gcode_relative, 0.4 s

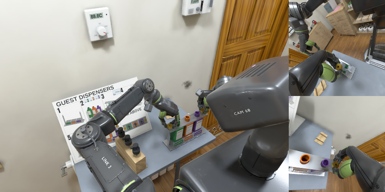R 405 -274 1044, -2 1 -100, 95 -31 -2, 16, tips 14 31 124, 23 63 124, 5 61 124, -10 42 56, -22 42 51. L 409 -67 1044, 1 -1 -100, 53 85 0, 13, tips 21 -34 123, 24 -67 126, 4 -57 123, -10 -42 56, -22 -41 51. Base. Camera -63 295 1625, 73 -37 -58, -48 -87 -4

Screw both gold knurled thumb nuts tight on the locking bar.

T1 G91 G1 X1.0 Y0.0 Z0.5 A0.0 B-0.6 C-15.6 S24.1
T1 M100 (thumb) -5.1 -29.3 9.0
T1 M100 (index) 1.6 14.7 3.3
T1 M100 (middle) -0.1 13.4 3.9
T1 M100 (ring) 0.1 -2.4 0.6
T2 G91 G1 X0.4 Y0.4 Z-0.1 A-0.2 B0.2 C-15.3 S22.7
T2 M100 (thumb) 4.0 21.6 7.0
T2 M100 (index) 2.6 -22.3 5.6
T2 M100 (middle) -1.1 -10.7 3.8
T2 M100 (ring) 0.4 1.1 1.0
T2 M100 (little) -0.3 1.3 1.5
